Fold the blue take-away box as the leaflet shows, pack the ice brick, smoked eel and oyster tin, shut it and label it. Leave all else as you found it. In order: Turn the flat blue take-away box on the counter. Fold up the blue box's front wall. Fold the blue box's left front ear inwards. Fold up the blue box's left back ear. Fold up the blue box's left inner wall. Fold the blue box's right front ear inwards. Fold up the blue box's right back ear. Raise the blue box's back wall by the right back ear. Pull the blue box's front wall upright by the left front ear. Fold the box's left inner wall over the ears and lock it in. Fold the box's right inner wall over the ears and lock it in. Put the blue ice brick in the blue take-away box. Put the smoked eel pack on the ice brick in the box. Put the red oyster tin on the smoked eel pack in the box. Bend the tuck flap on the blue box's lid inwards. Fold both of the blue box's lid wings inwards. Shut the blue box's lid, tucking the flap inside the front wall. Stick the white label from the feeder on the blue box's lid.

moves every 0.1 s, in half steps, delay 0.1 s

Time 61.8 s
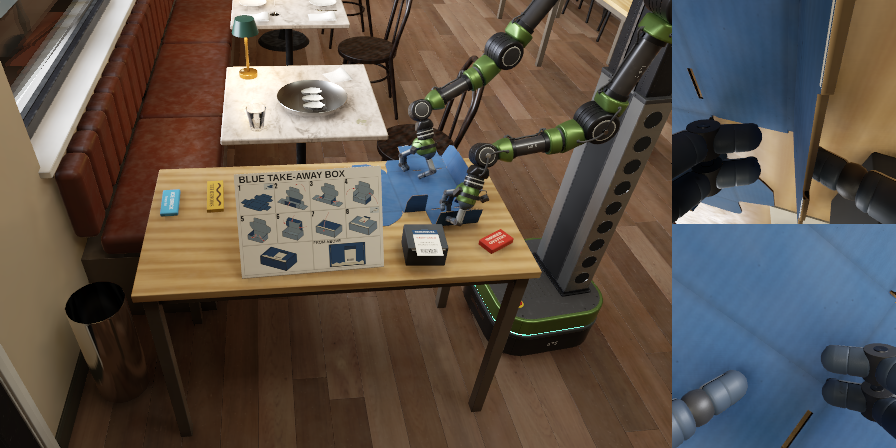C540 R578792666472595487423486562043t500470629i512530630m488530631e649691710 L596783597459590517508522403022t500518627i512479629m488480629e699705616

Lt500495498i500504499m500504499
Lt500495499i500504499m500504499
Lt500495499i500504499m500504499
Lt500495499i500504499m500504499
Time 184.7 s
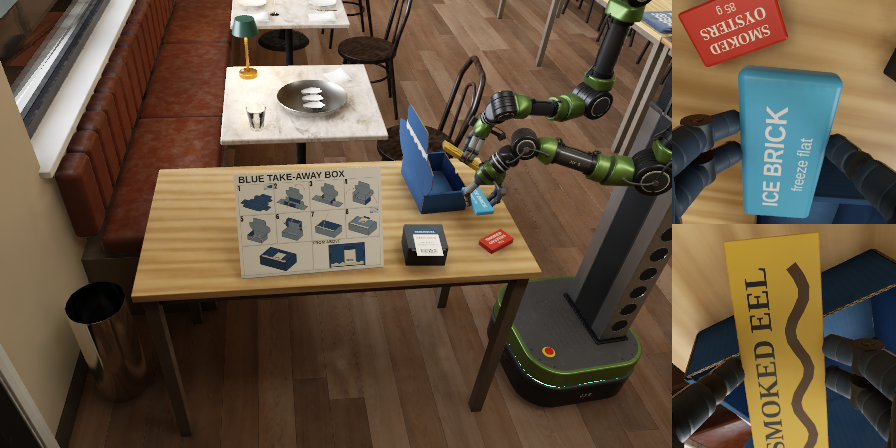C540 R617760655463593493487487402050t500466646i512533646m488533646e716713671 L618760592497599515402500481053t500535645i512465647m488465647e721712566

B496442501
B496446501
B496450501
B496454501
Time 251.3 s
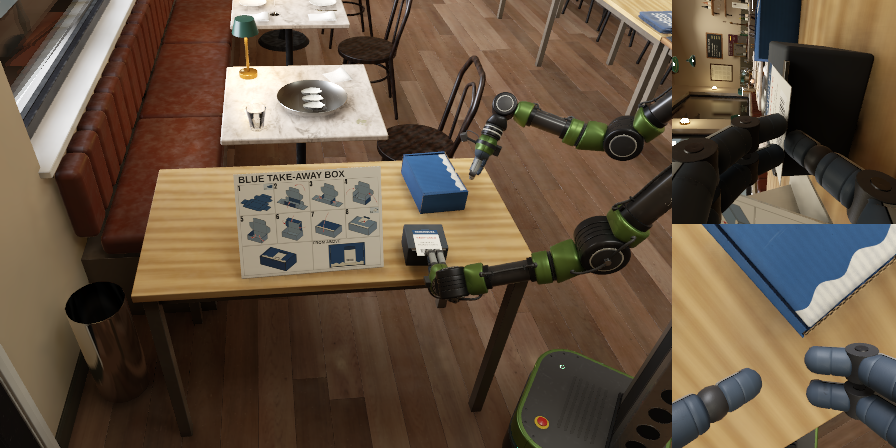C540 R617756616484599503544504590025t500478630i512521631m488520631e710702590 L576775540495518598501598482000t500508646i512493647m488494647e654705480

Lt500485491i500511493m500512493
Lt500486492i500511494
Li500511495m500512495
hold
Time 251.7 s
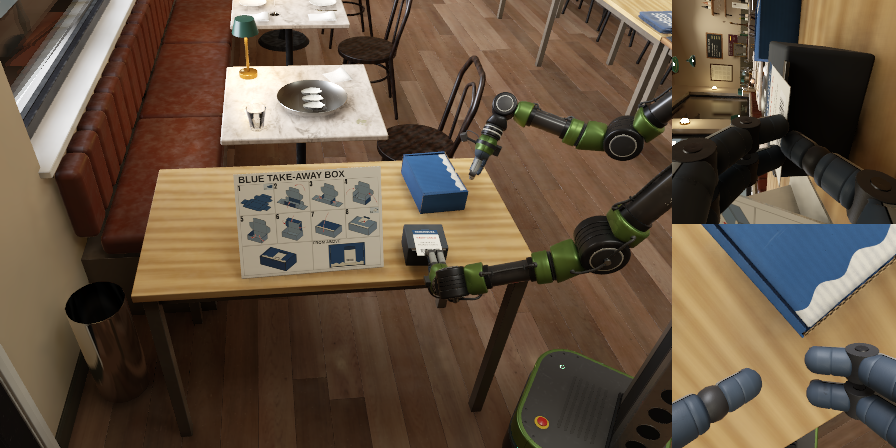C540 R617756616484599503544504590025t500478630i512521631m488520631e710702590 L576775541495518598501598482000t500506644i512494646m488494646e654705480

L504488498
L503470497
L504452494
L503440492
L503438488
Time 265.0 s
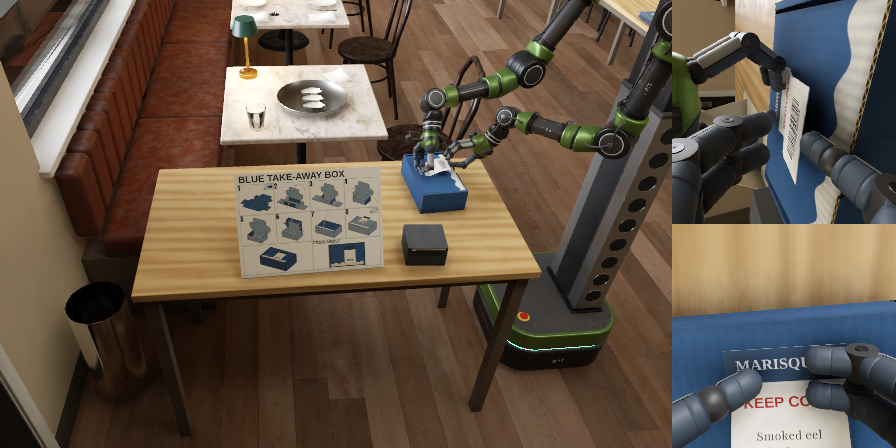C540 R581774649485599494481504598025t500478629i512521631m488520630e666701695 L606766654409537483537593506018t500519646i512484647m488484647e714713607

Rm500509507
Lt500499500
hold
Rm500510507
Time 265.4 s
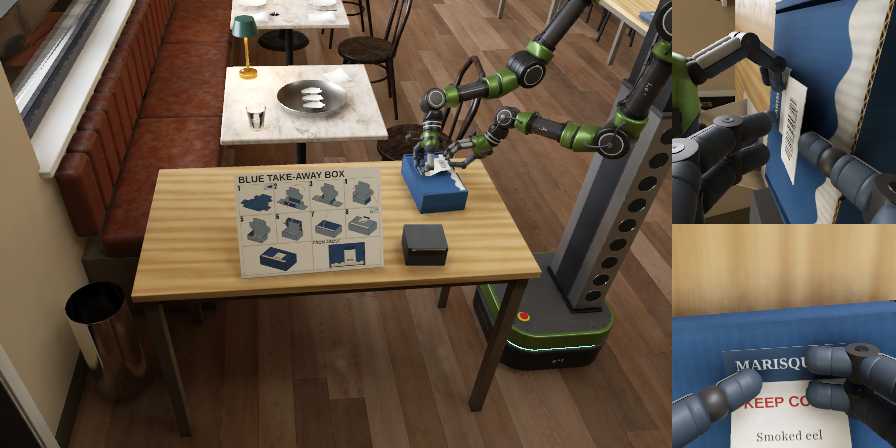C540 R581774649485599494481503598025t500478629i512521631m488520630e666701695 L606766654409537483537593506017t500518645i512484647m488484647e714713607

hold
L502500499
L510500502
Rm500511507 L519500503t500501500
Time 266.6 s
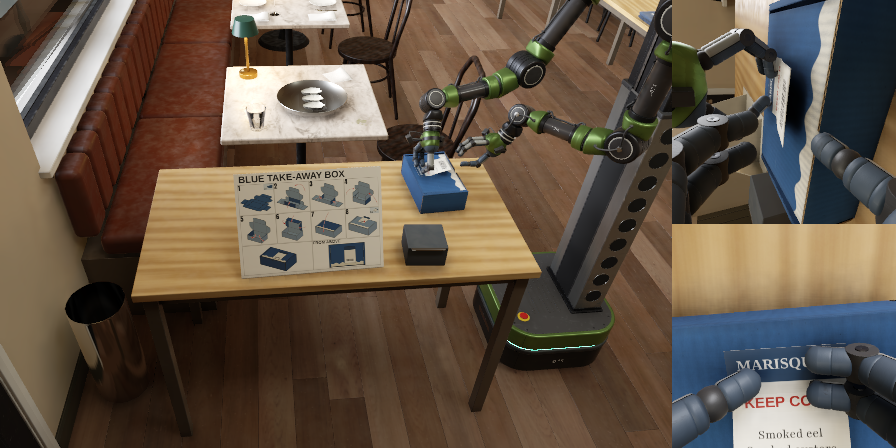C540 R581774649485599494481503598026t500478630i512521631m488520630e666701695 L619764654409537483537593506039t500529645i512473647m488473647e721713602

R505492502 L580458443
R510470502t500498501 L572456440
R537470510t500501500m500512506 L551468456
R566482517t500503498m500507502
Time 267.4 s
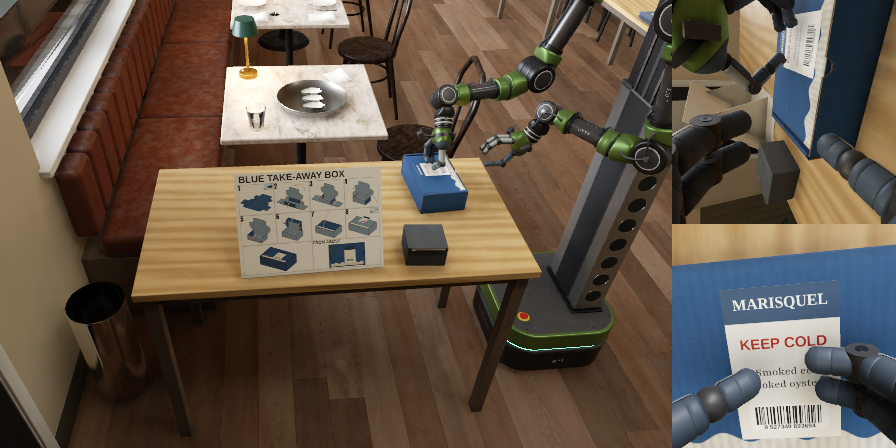C540 R591772651485599494481503598028t500478629i512521631m488525633e677707699 L634755644409537483537593506044t500531645i512470647m488470647e734712586

R502524499
R503510501m500499500
R504490500 L503500501
R510472502t500500501m500500502
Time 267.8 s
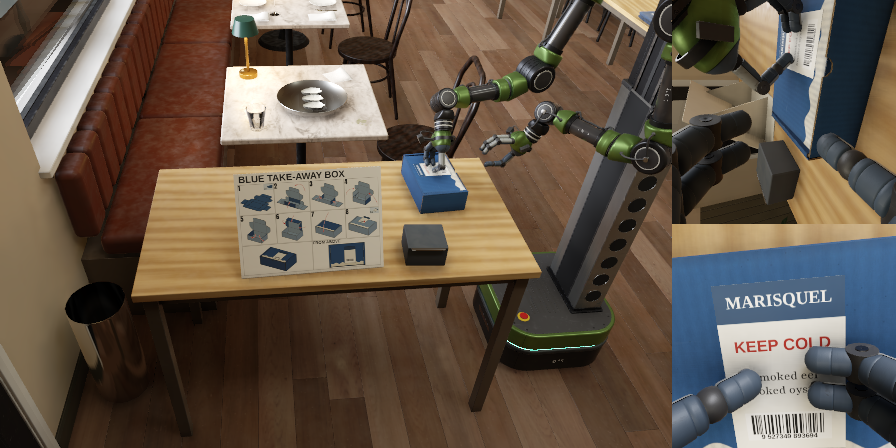C540 R591775651485599494481503598026t500478629i512521631m488521629e677706699 L634756644409537483537593506044t500531645i512470647m488470647e734712586

R536472506
R564482511
R562504512
R541516508
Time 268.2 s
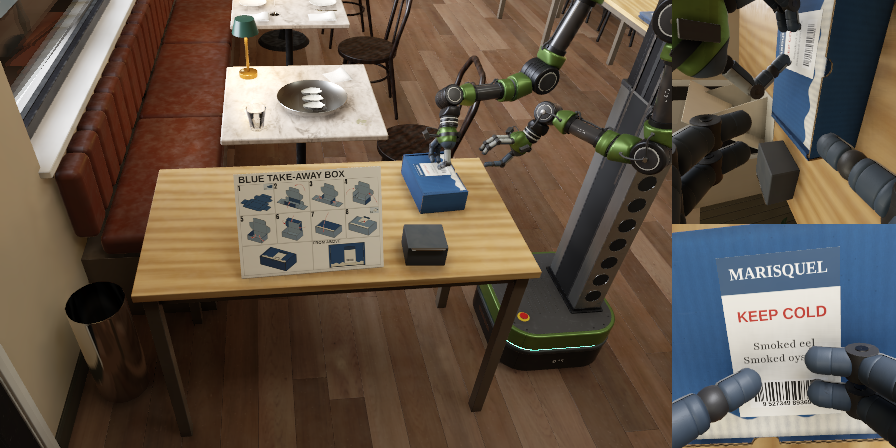C540 R597771652485599494481503598026t500478630i512521631m488521631e682708700 L634756644409537483537593507044t500531645i512470647m488470647e734712586

R517524504
R505526502
R503520501
R503504503t500496500i500504500m500504501
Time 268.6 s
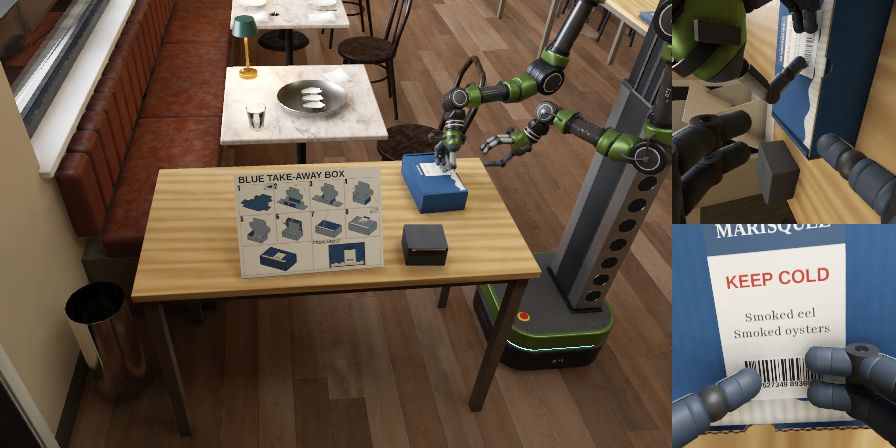C540 R601775652485599494481504598025t500478630i512521631m488520630e687710701 L634756644409537483537593506044t500531645i512470647m488470647e734712586

R508462514t500489500i500509500m500511501
R514418533t500488500m500514501
R524396570500502500500t500493500m500510501
R540406607t500499500m500502500
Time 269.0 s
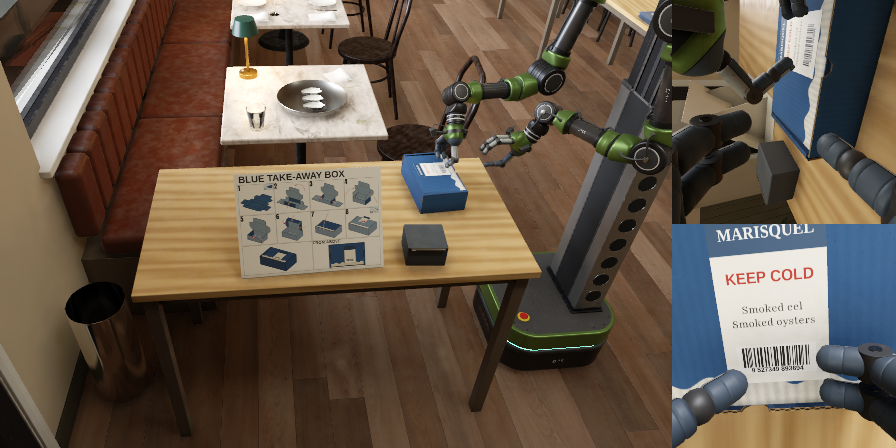C540 R602768655485599493481504598044t500468630i512528631m488530631e688710702 L634756644409537483537593507044t500531645i512470647m488470647e734712586

R551426632
R553440636
R539460599
R521480554m500499500
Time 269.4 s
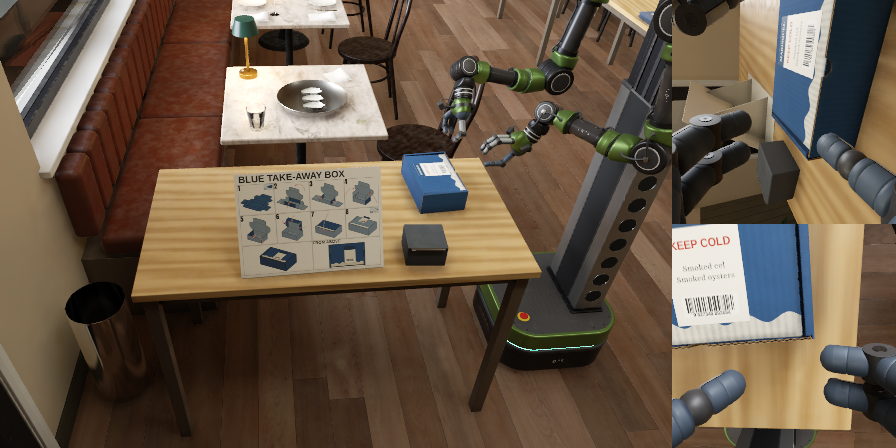C540 R609755676485599493482504598045t500468630i512529631m488531631e698713708 L634756644409537483537593506044t500531645i512470647m488470647e734712586

hold
hold
R503498501
hold
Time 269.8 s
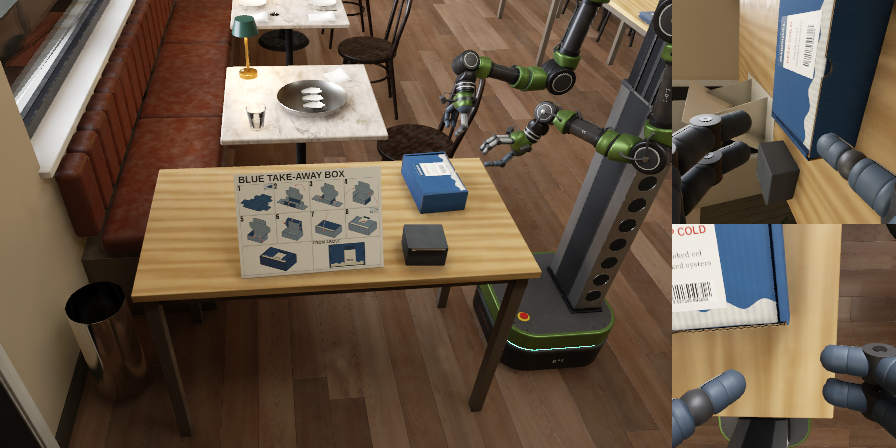C540 R611754680485599494482504598044t500469630i512529631m488530631e701713709 L634756644409537483537593507044t500531645i512470647m488470647e734712586

hold
hold
R503500501 L505500502
hold
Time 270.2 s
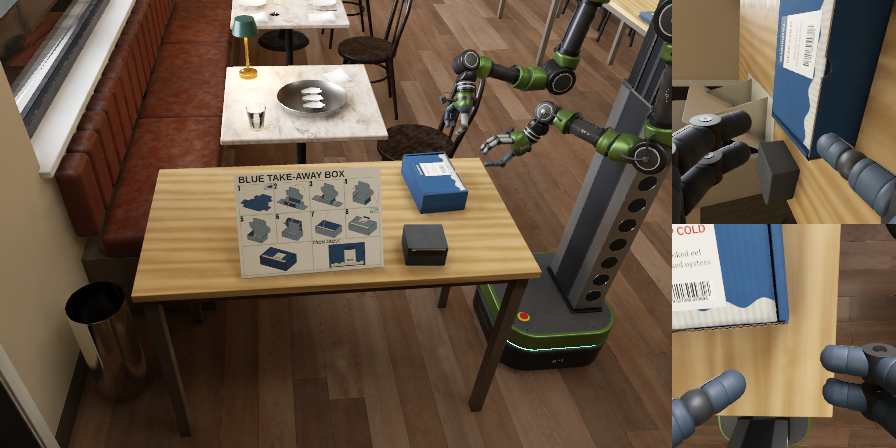C540 R611754680485599494482503598044t500469630i512529631m488530631e701713709 L634756644409537483537593506044t500531645i512470647m488470647e734712586

R501500502
hold
hold
hold
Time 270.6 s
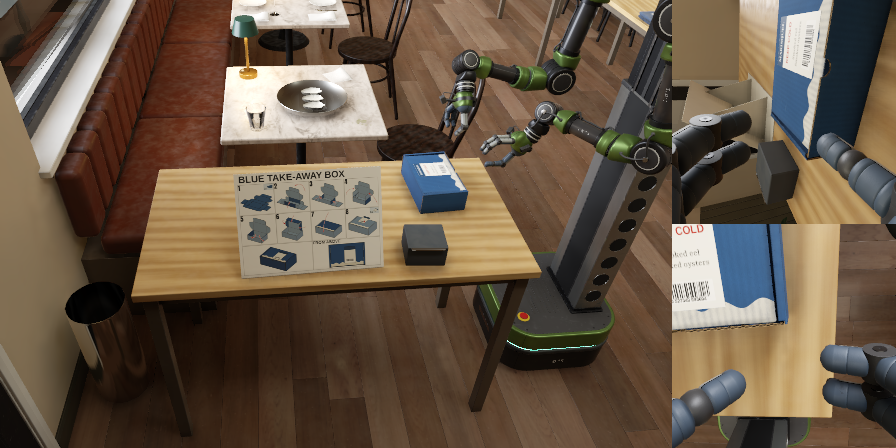C540 R611754680485599494482503598044t500469630i512529631m488530631e701713709 L635756644409537483537593506044t500531645i512470647m488470647e734712586

hold
hold
hold
hold
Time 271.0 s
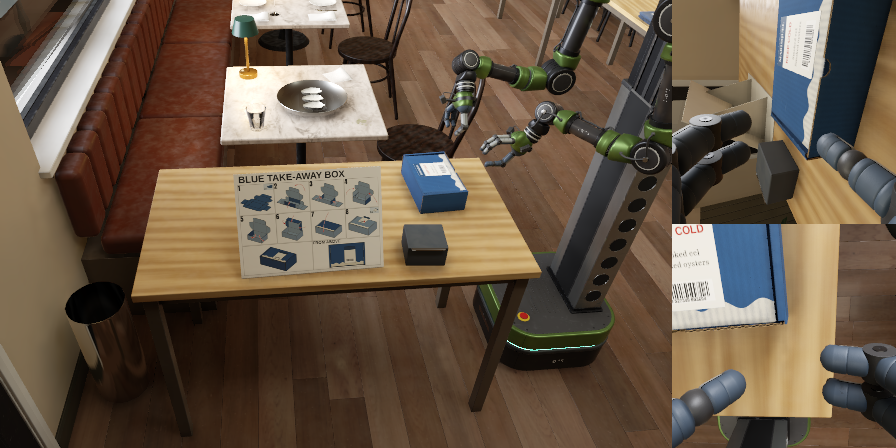C540 R611754680485599494482503598044t500469630i512529631m488530631e701713709 L635756644409537483537593506044t500531645i512470647m488470647e734712586

done
